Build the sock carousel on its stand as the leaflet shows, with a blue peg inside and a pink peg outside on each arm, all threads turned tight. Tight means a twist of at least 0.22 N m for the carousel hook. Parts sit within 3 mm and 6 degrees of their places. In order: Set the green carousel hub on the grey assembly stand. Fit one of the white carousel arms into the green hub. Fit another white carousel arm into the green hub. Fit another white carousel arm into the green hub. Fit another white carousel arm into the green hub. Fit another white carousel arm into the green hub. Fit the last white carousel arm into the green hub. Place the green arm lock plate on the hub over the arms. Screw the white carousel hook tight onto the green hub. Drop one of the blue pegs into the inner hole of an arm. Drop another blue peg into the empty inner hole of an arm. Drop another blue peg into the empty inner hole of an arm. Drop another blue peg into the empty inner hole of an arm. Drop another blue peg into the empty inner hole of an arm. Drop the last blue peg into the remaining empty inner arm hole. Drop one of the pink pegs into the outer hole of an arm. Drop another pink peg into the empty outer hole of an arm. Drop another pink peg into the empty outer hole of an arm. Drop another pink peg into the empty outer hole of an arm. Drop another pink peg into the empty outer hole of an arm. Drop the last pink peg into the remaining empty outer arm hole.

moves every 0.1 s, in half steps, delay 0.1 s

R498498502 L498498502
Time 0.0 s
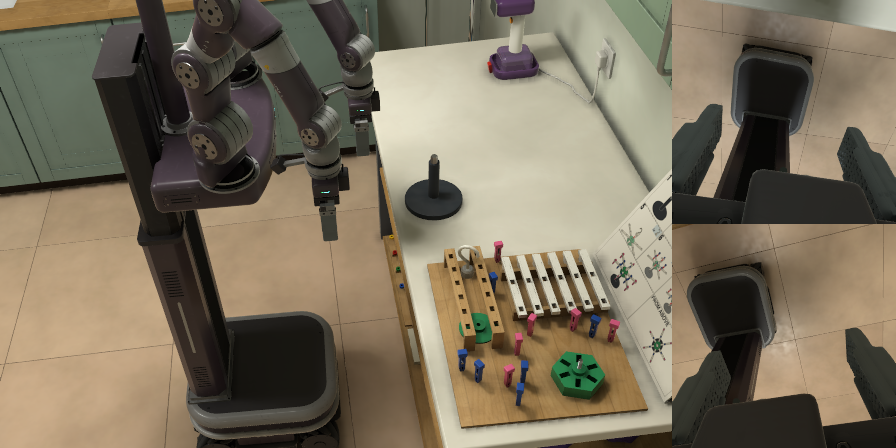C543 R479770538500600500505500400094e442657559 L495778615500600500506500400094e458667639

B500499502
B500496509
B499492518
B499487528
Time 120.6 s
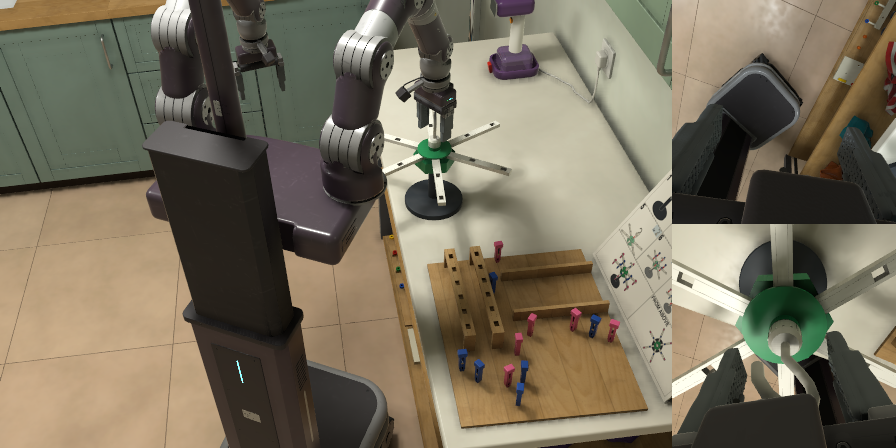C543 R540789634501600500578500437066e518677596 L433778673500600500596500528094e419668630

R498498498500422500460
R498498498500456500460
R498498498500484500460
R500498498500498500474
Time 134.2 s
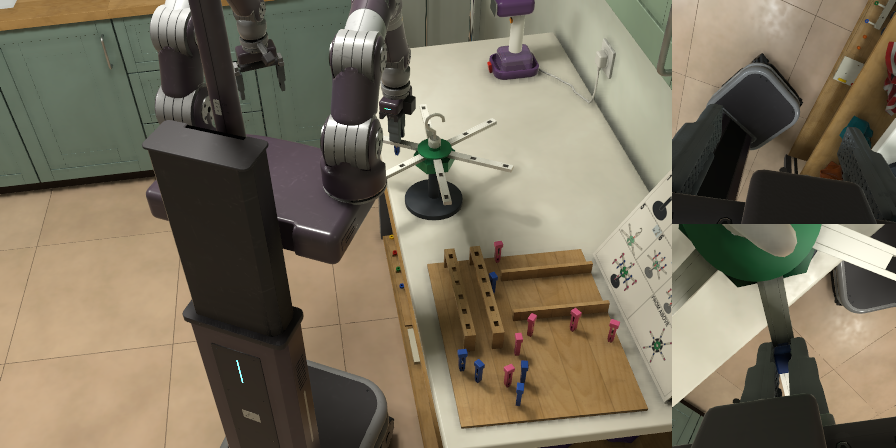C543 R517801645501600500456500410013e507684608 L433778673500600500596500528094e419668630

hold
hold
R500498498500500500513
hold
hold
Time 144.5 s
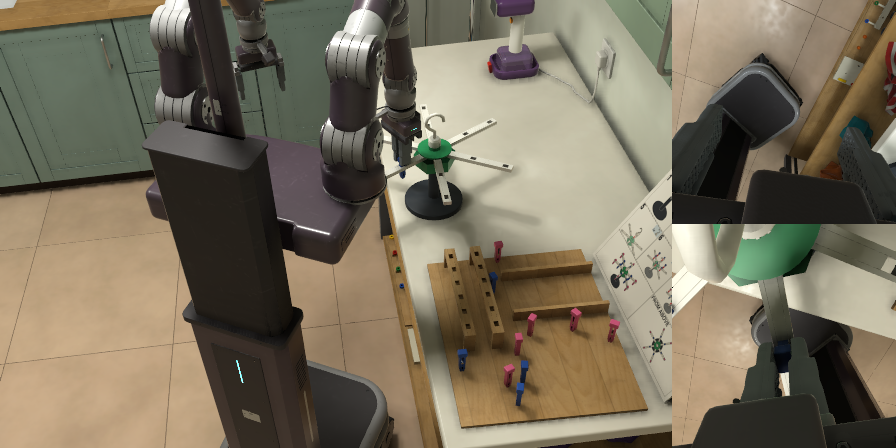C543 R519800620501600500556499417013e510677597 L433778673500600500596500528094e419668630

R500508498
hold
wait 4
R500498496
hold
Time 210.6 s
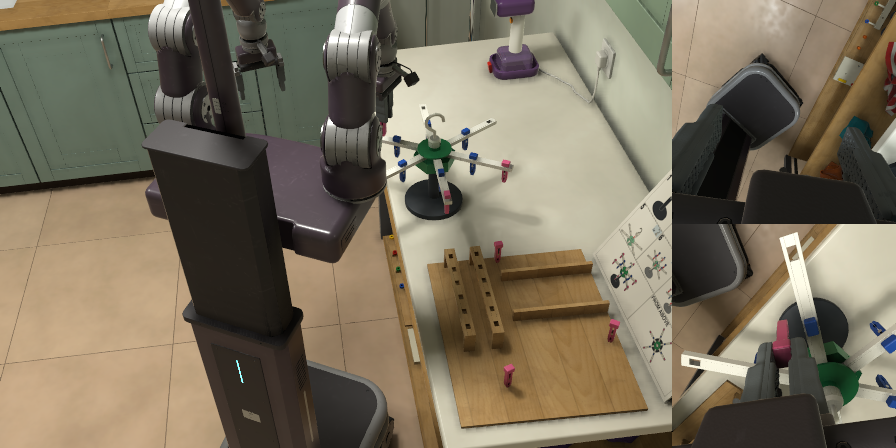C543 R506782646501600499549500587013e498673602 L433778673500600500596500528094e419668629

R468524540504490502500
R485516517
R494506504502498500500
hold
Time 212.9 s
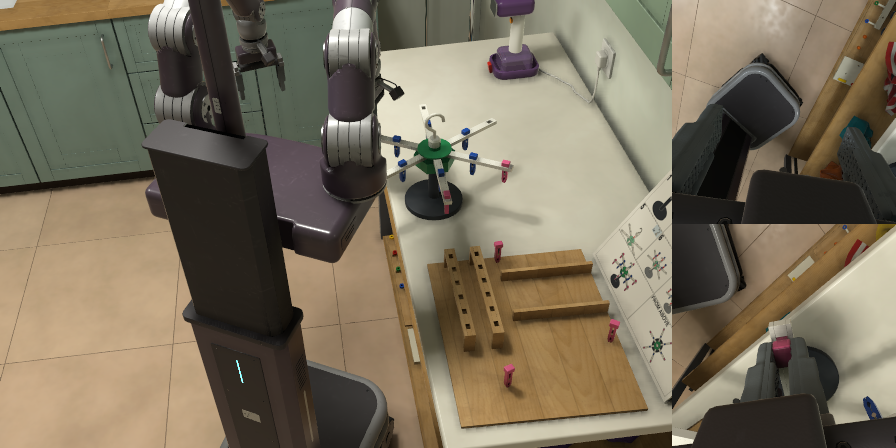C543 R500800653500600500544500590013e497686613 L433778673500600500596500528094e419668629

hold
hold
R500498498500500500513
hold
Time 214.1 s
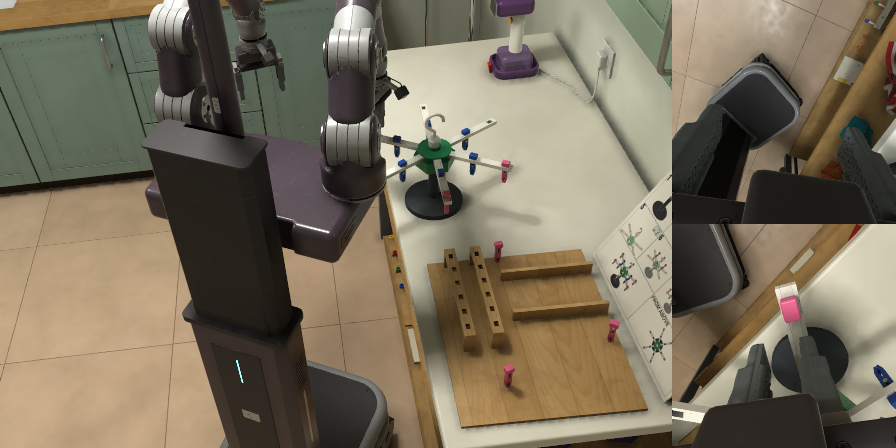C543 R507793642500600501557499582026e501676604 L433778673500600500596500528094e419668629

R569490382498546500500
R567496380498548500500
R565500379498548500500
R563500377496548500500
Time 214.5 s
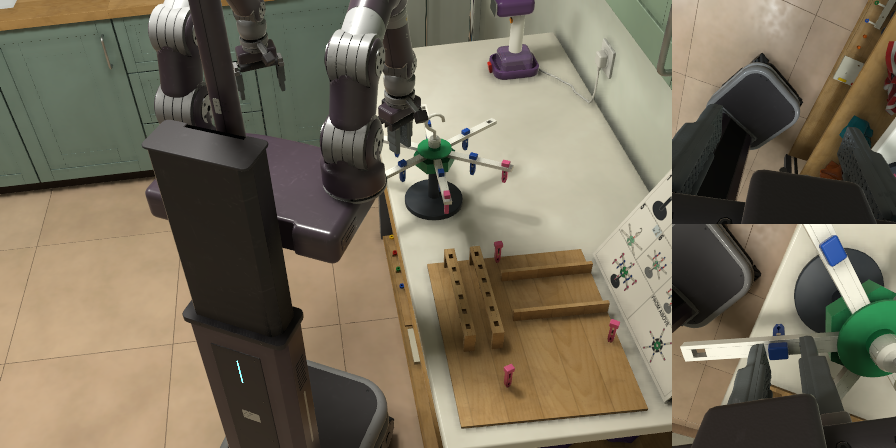C543 R523791615499600501584500554026e510670591 L433778673500600500596500528094e419668630

R561500375496550498500
R557500375498550498500
R555500373498548498500
R553500373496548498500
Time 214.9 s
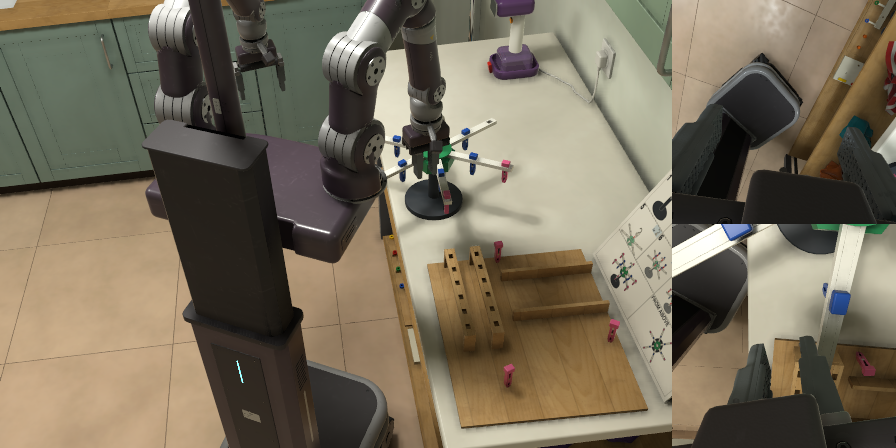C543 R535792593500600502597500526026e520667577 L433778673500600500596500528094e419668630

R549508373496548500500
R547520374496548500500
R545528374496548498500
R543532374498548498500
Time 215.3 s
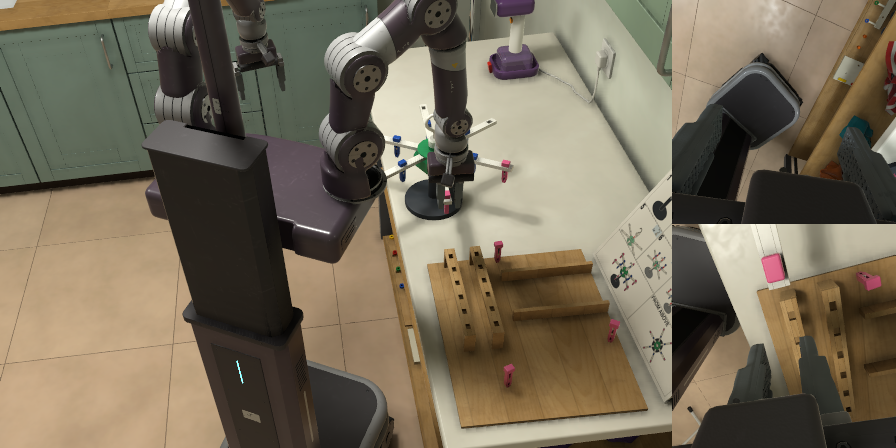C543 R545795567500600500600500491026e532670562 L433778673500600500596500528094e419668630

R541532374498546500500
R541532374498546500500
R537532372498548498500
R537530372498546498500
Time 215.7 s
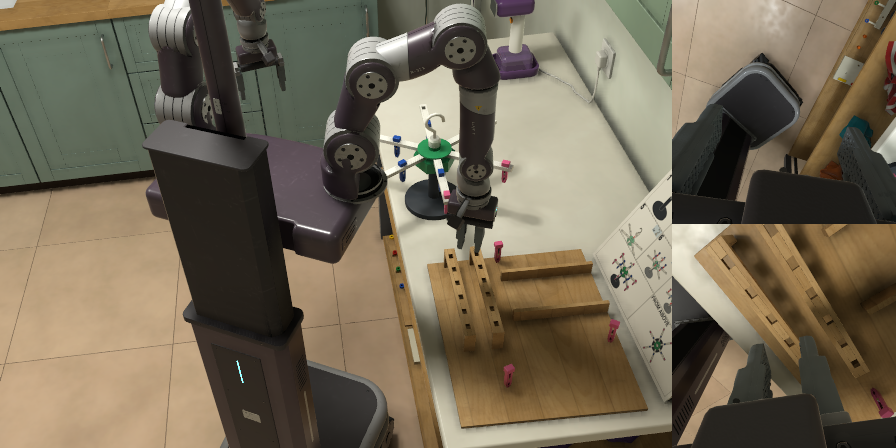C543 R554804537500600500589500454026e542677542 L434778673500600500596500528094e419668630

R535530370500546498500
R531530370498548498500
R527534369496548498500
R523538369496546500500
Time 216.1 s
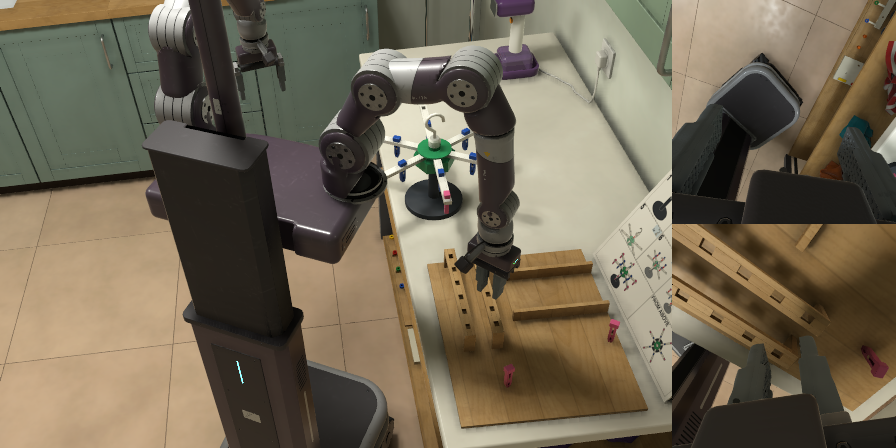C543 R561811510500600501568500427026e543685522 L433778672500600500596500528094e419668630

R521540373498544500500
R517540383498540500500
R513538405496534500500
R508530432496524500500
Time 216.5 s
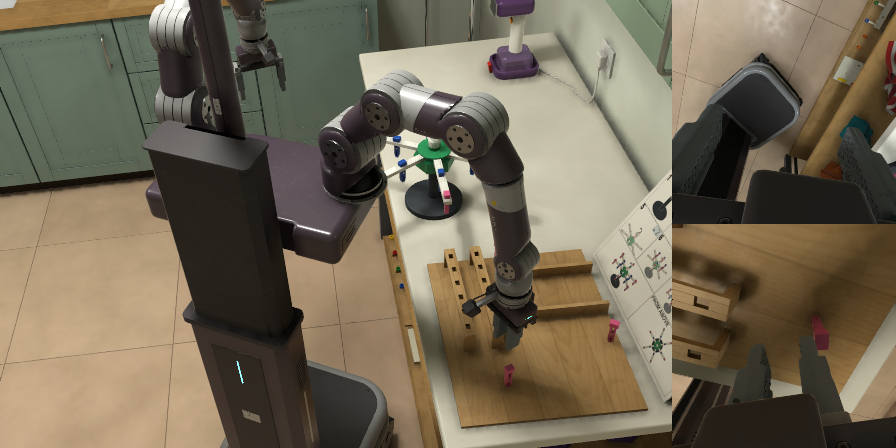C543 R565820488500600501547501412026e543697507 L434777672500600500596500528094e419668630

R504520462496514500500
R499508484
hold
hold
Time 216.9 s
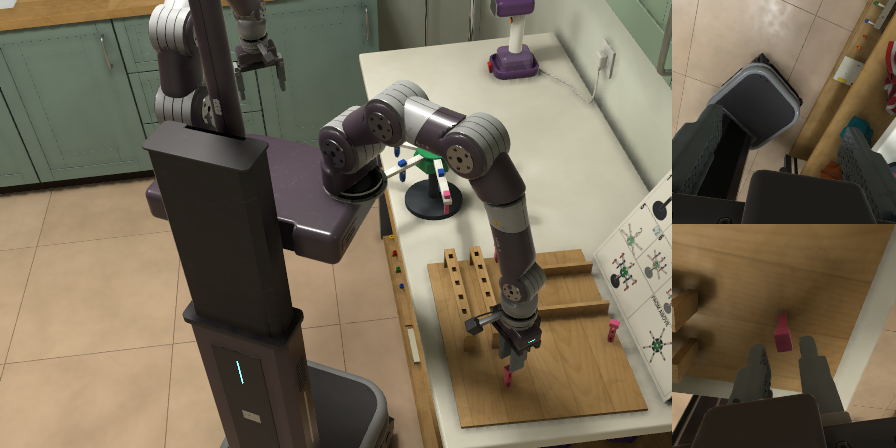C543 R565821485500600499543499410026e543700504 L433778672500600500596500528094e419668630

hold
hold
hold
R498498502
hold
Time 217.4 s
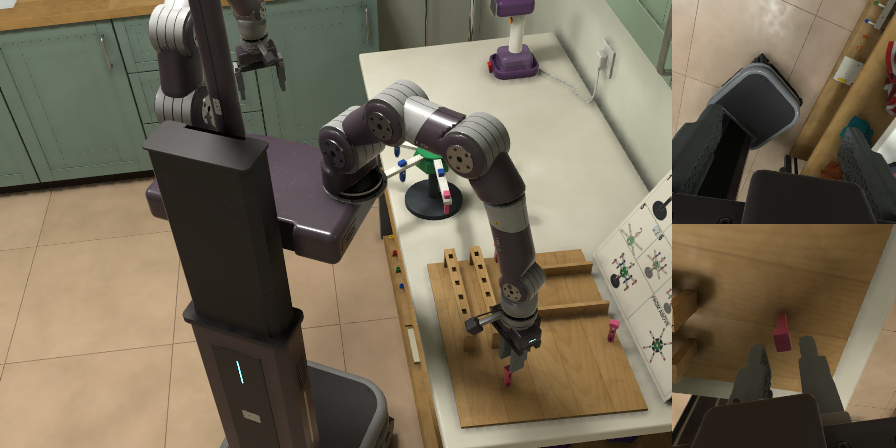C543 R565822485500600499543499410026e543700505 L434778672500600500596500528094e419668630

hold
hold
R498516500500502498500
R498532500500506498500
R498536500
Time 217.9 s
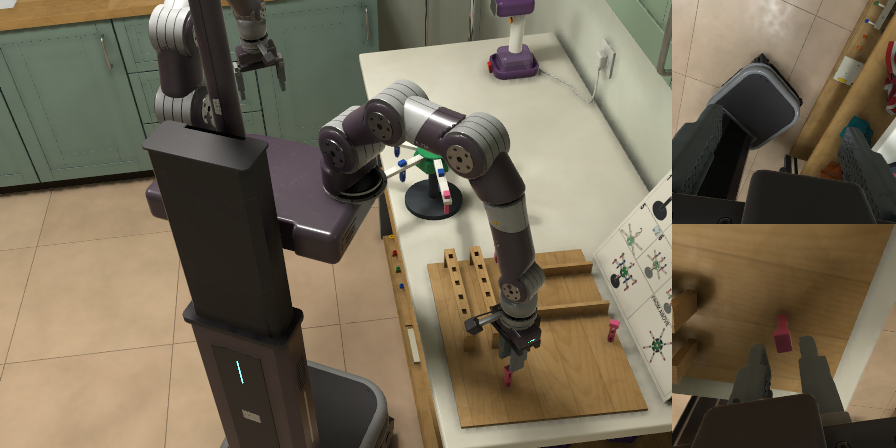C543 R565824485500600499542499409026e544703504 L433778672500600500596500528094e419668630

R498528502
R498516502500500500500
hold
hold
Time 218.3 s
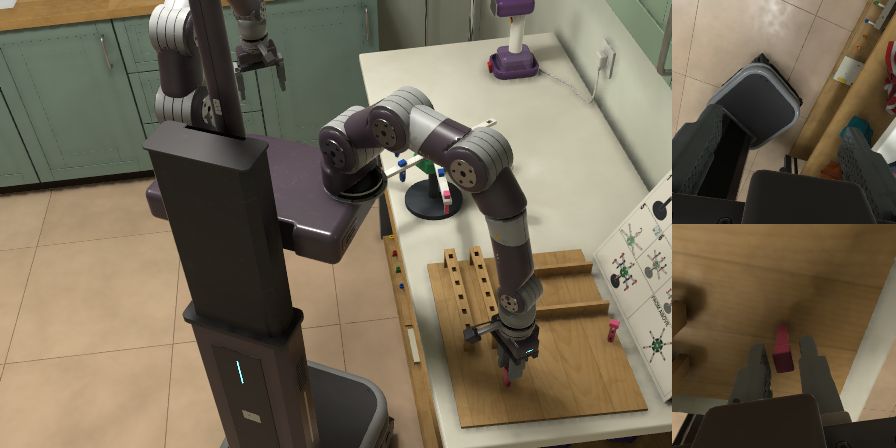C543 R565829485500600499541499409026e545707503 L434778672500600500596500528094e419668630

R498498500500500500474
R498498500
hold
hold
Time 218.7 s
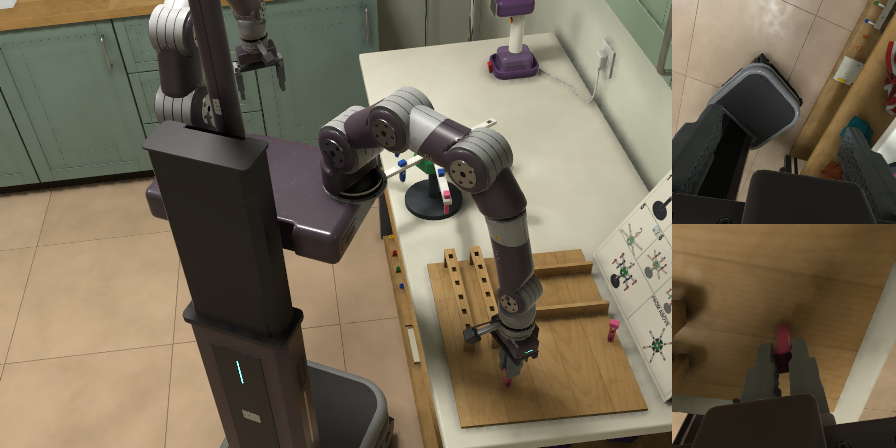C543 R565829485500600500541500409013e545707503 L434778672500600500596500528094e419668630

hold
hold
R500478506
R501456516
R505436546500498500500
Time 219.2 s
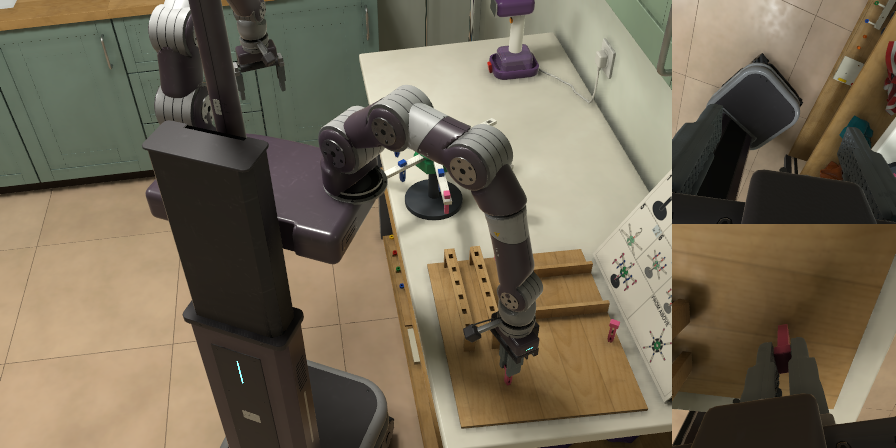C543 R565823487500600499541499409013e544703505 L434777672500600500596500528094e419668630

R510428579
R512424601502496500500
R510426615
R505436624502496502500
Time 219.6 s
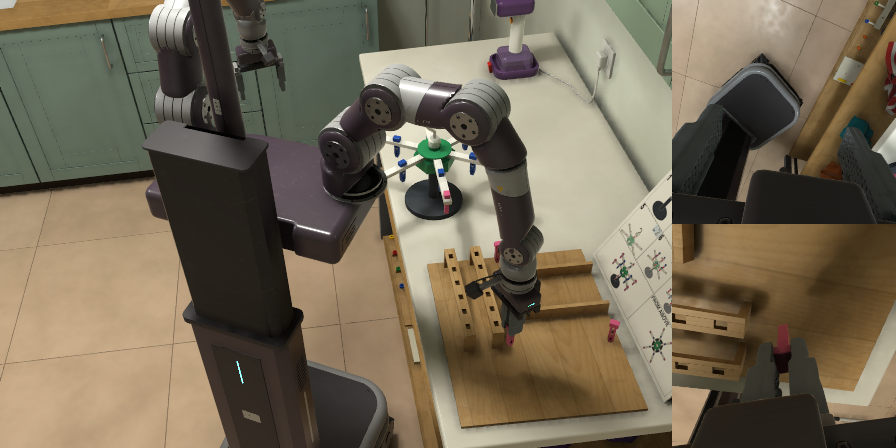C543 R568810506501600499543498410013e544687519 L433778672500600500596500528094e419668630

R499448628502496502500
R491452632504496500500
R483452631504496500500
R475452629504494500500
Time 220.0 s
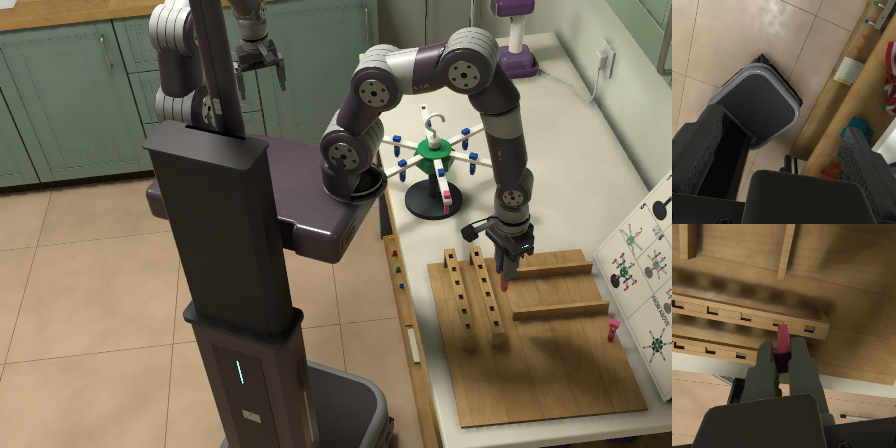C543 R566798536501600499546498411013e542676539 L434778673500600500596500528094e419668630

R467452626
R457450624502496500500
R447450619502494502500
R437450615504494502500
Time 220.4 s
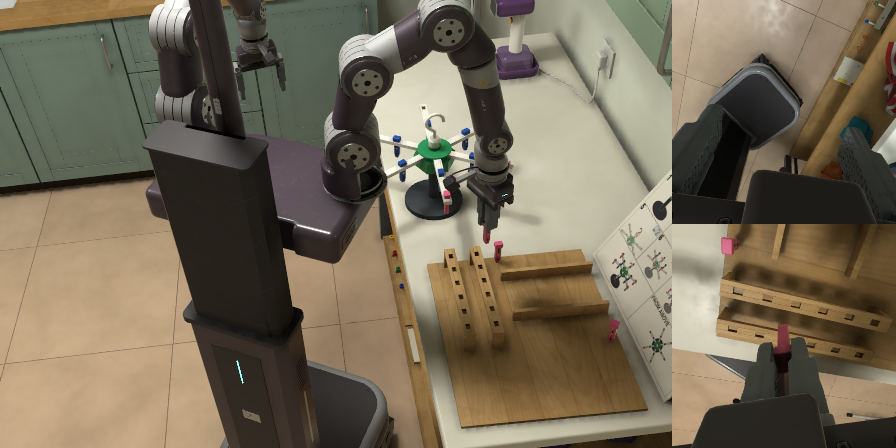C543 R558789559501600498548498413013e531667556 L434778673500600500596500528094e419668630

R428450610504496502500
R420454606504496502500
R412464601504494502500
R402482595
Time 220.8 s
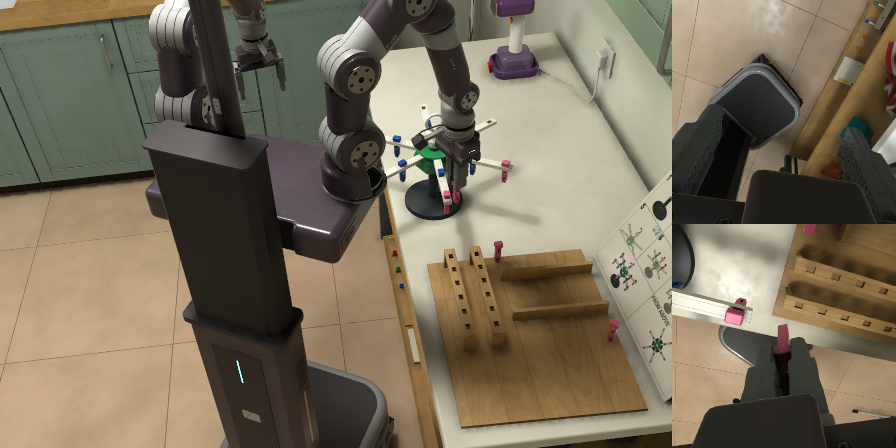C543 R542780581502600499552498414013e515660566 L433778673500600500596500528094e419668630

R397496590504496504500
R391508584504496504500
R387512578504496504500
R388516568504496504500
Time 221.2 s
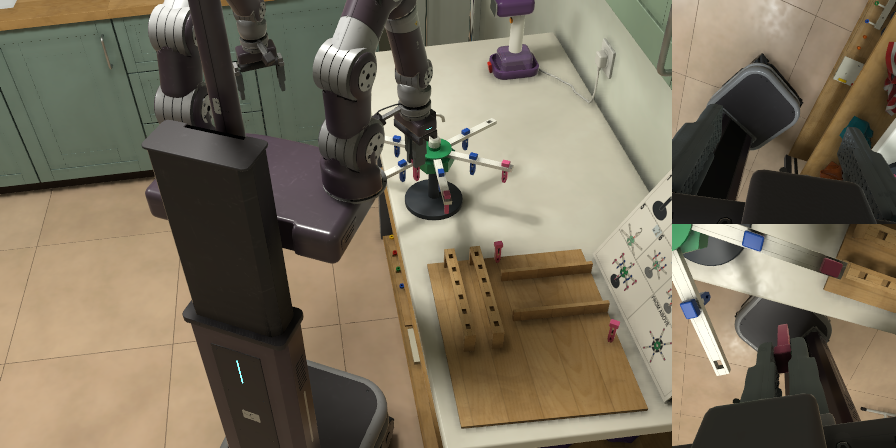C543 R520781600502600499554498416013e505660575 L433778673500600500596500528094e419668630

R395520556502496504500
R420524538
R449522523502498504500
R477514511
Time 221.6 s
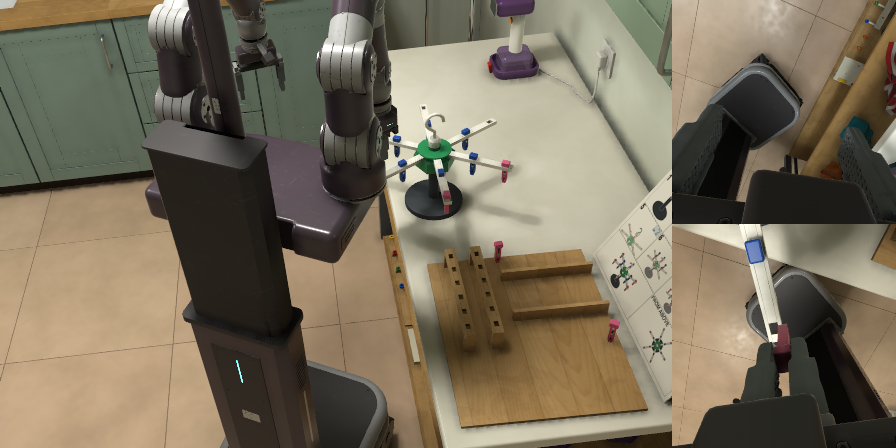C543 R503786609501600500556499417013e498663584 L433778673500600500596500528094e419668630

R492506502
hold
hold
R500502498
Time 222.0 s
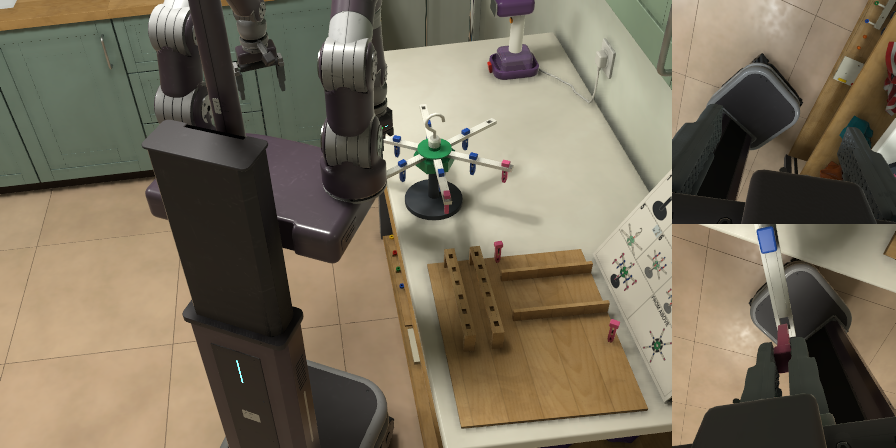C543 R502786609500600500556500417013e498664585 L433778673500600500596500528094e419668630

R500508498
R500514498
R500518498
R500528498
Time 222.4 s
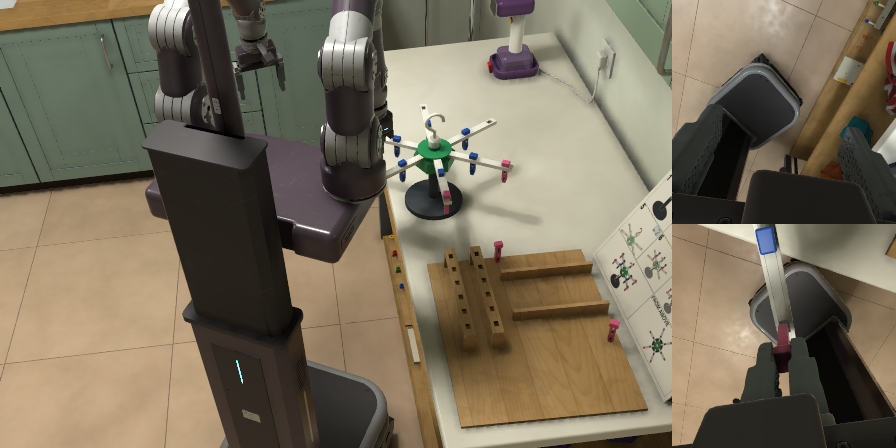C543 R502789609500600500556500417013e498666587 L433778673500600500596500528094e419668630

R500538496
R500542498
R500540500
R500530498
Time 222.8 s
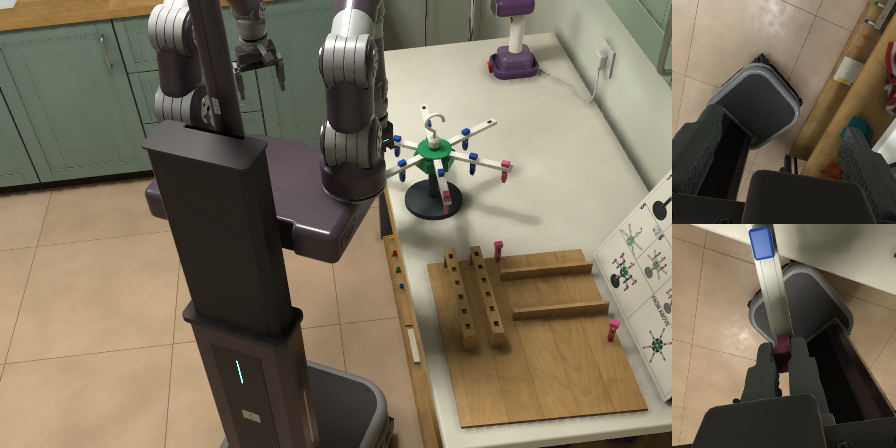C543 R502799609500600500556500417013e500672595 L433778673500600500596500528094e419668630

R500520498
hold
hold
hold
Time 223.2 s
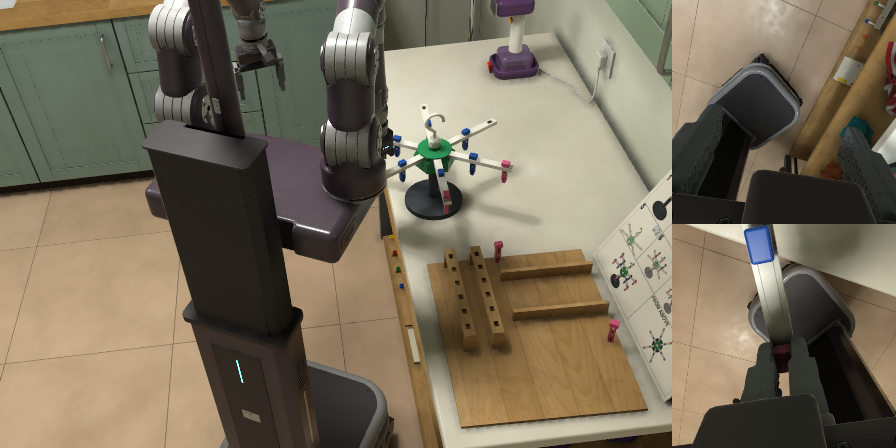C543 R502801609500600500556500417013e500675597 L433778673500600500596500528094e419668630

hold
hold
R500500496
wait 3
R500498498500500500513
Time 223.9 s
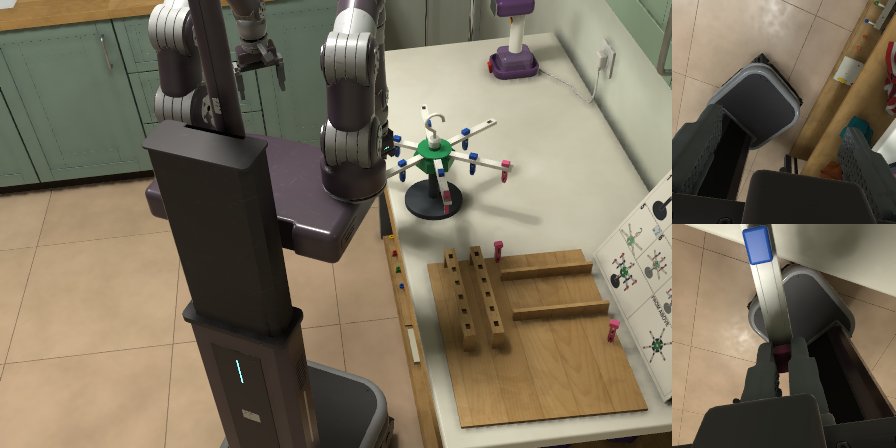C543 R502801609500600500556500417013e500675597 L433778673500600500596500528094e419668630

hold
hold
hold
R500488498
R500470498
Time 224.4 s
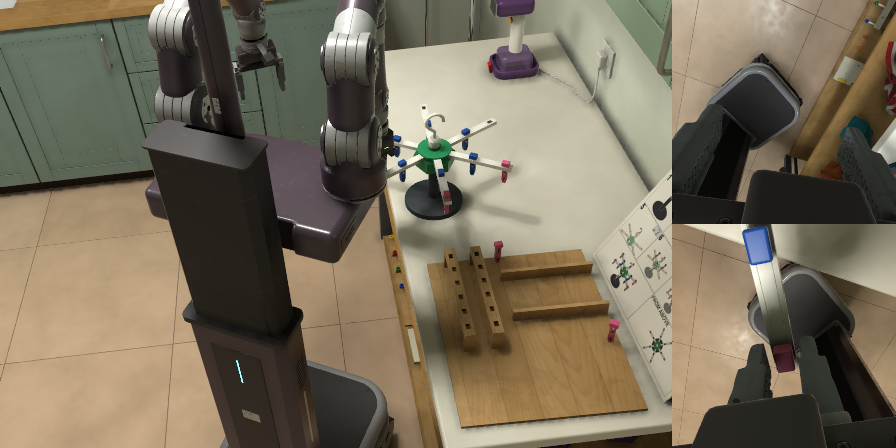C543 R503801609500600500556500417026e500674596 L433778673500600500596500528094e419668630

R520458495500502500500
R558458493500508500500
R593470487498514500500
R615486482498516500500
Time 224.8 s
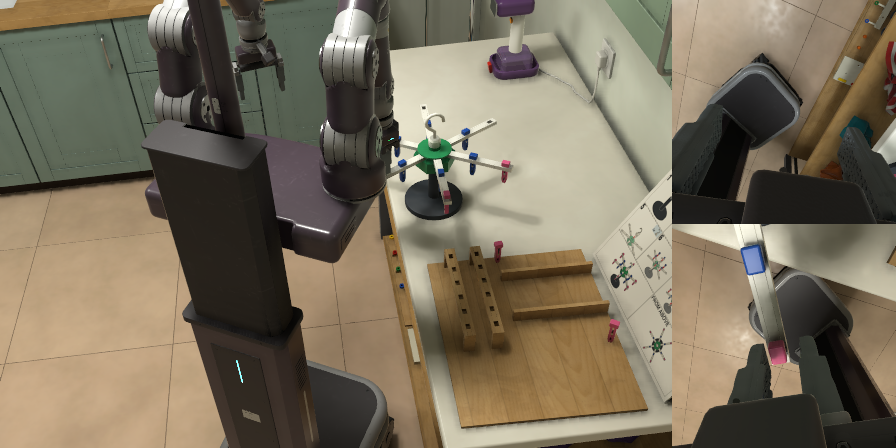C543 R513792608500600500551501414026e506668589 L433778673500600500596500528094e419668630

R624496471500518498500
R624498463500518498500
R619500451498518498500
R613502442498520496500
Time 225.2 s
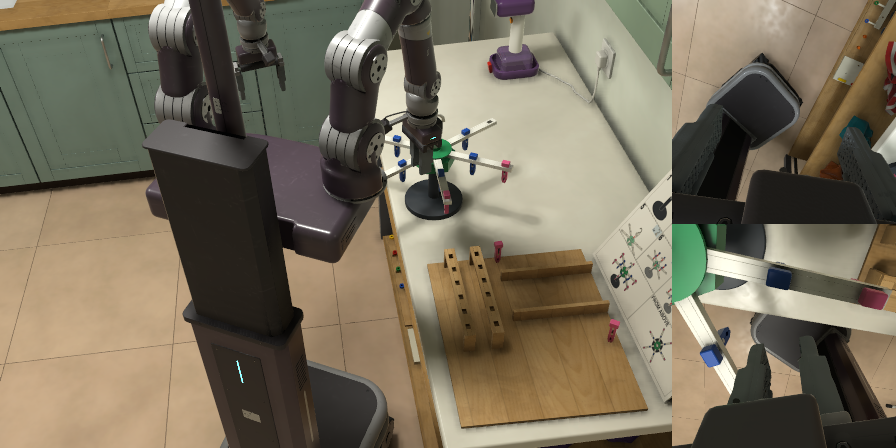C543 R539792601499600501540501408026e522669582 L433778673500600500596500528094e419668630

R604520438498520496500
R592548437498516496500
R582572437498514498500
R574582434498514498500
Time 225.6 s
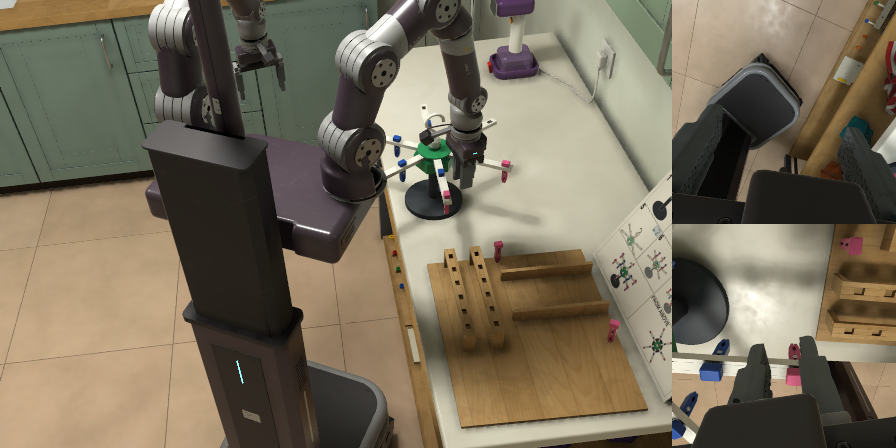C543 R559801588499600500529501404026e538678576 L433778673500600500596500528094e419668630

R566582436498514496500
R554580439500512496500
R539568450500508496500
R526550465498506498500
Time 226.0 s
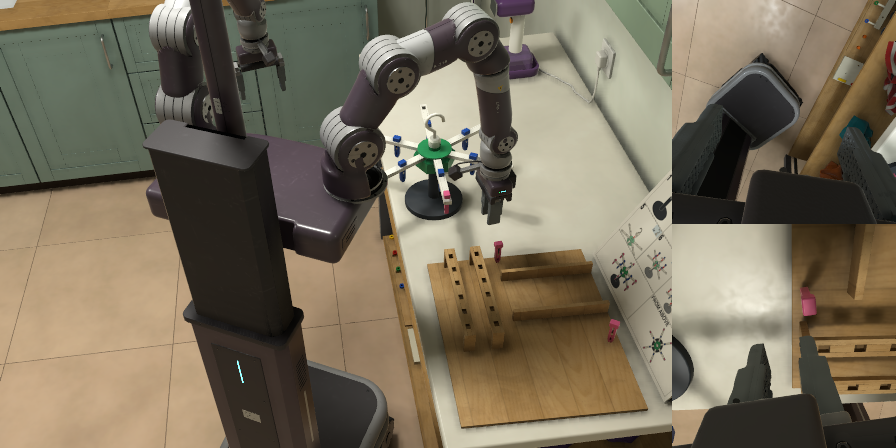C543 R570816577499600501521501402026e552693570 L434778673500600500596500528094e419668629

R513530481
hold
hold
R498498498500500498500
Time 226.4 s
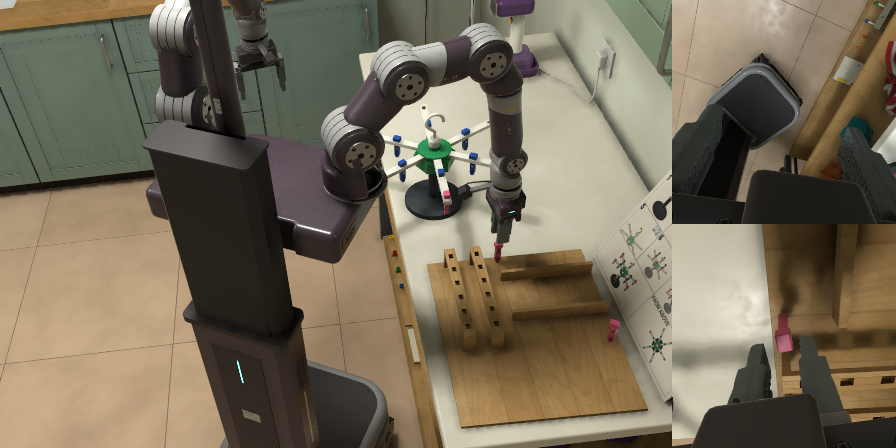C543 R573821574500600500519500402026e555696569 L434778673500600500596500528094e419668630

hold
hold
R498516500
R498532500500498500500
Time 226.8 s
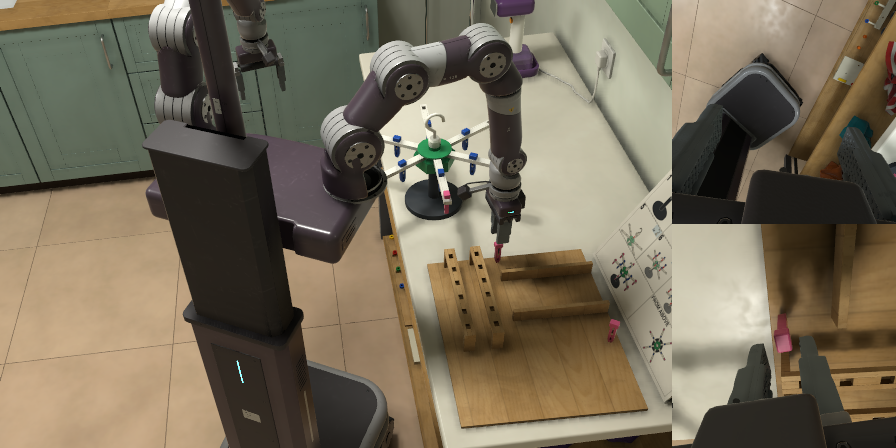C543 R573822574501600500519500402026e555698569 L434778673500600500596500528094e419668630

R498534498
R498526498
R496514498
hold
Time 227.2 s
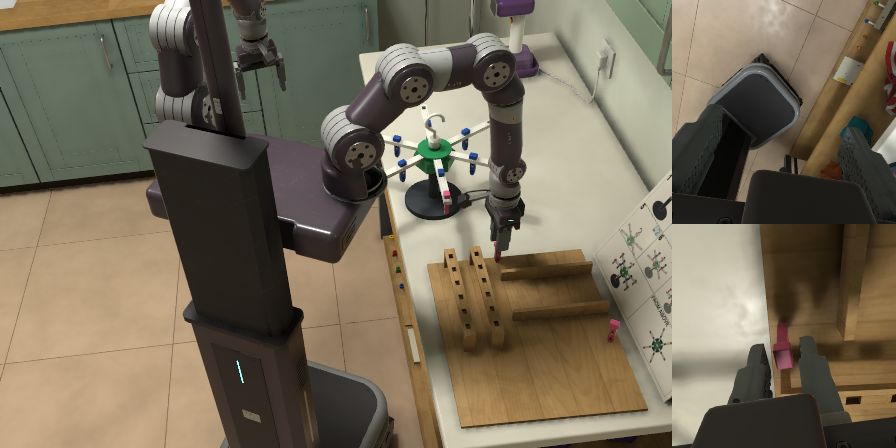C543 R573829574500600500520500402026e557703569 L434778673500600500596500528094e419668630

hold
R498498500502500500474
hold
hold
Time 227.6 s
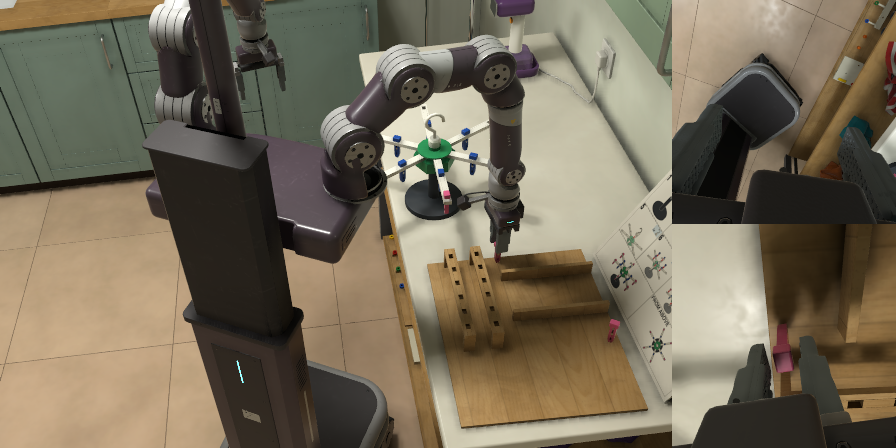C543 R573829574500600500520500402013e557703569 L433778673500600500596500528094e419668630

hold
hold
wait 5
R498478500
R498456500
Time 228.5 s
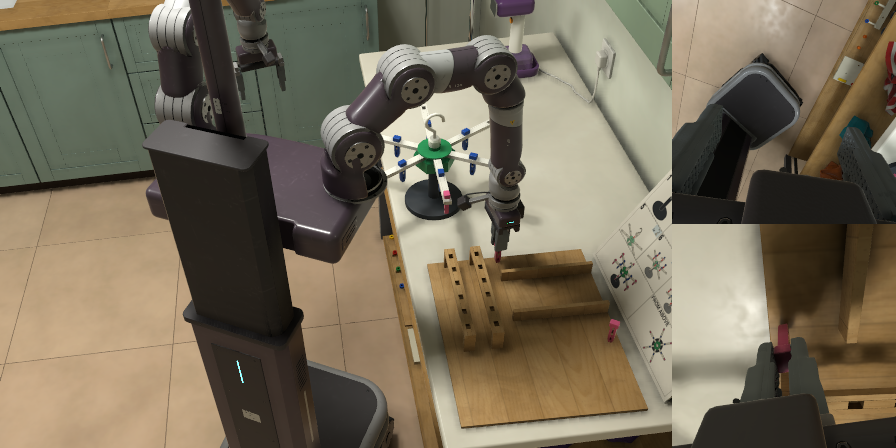C543 R573828574500600500520500402013e557702569 L434778673500600500596500528094e419668630

R498434500
R498418498
R498408498
R496404498
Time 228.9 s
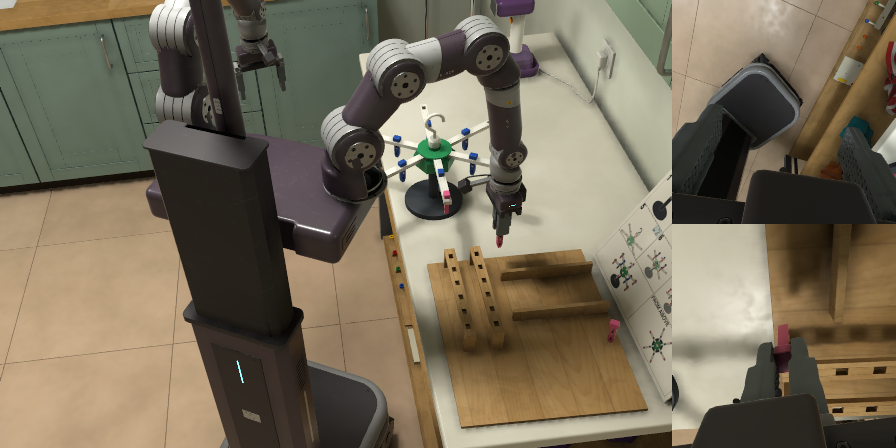C543 R573812574501600501520500402013e550688567 L434778673500600500596500528094e419668630

R498404500
R498406500
R498412500
R498420498
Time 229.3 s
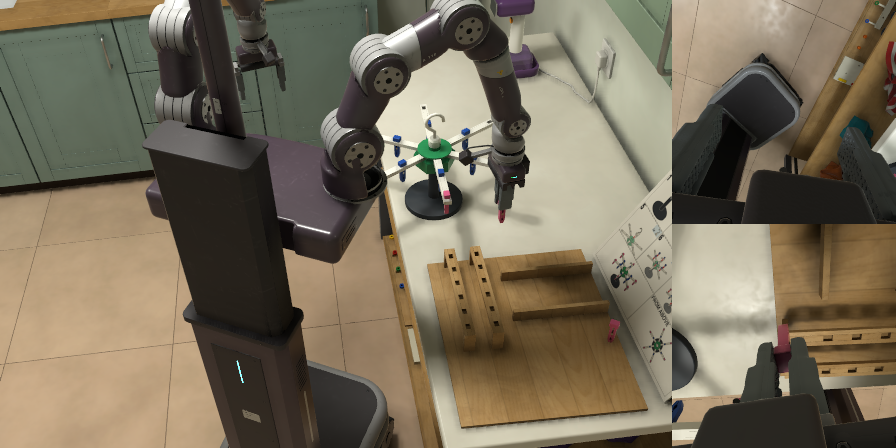C543 R573790574501600500520500402013e540673564 L433778673500600500596500528094e419668630

R498438498
R498458498
R498480500
hold
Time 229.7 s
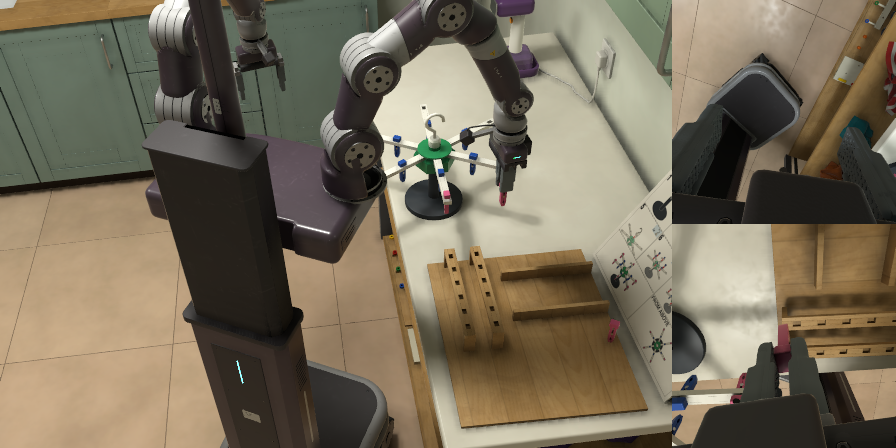C543 R573783574500600500520500402013e535668563 L433778673500600500596500528094e419668630

R498498498
R498498498
B500500501
B500498510
B499494525
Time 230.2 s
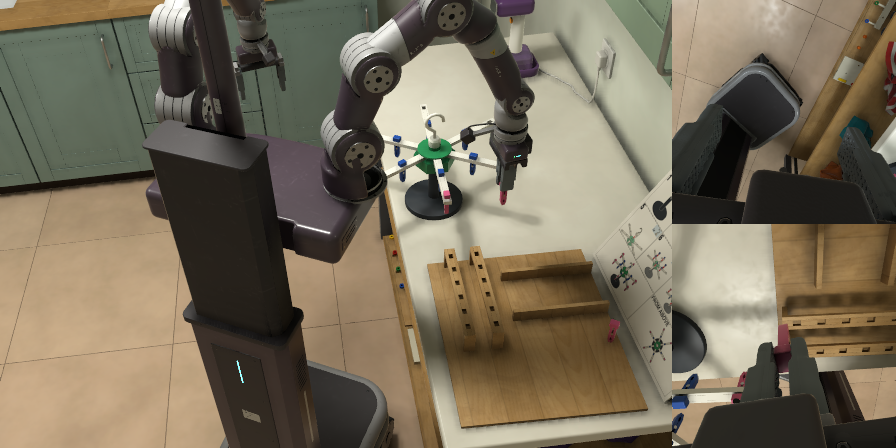C543 R573783574500600500520500402013e535668564 L433778673500600500596500529094e418668629

B499490542
B499488556
B499486565
B498485567
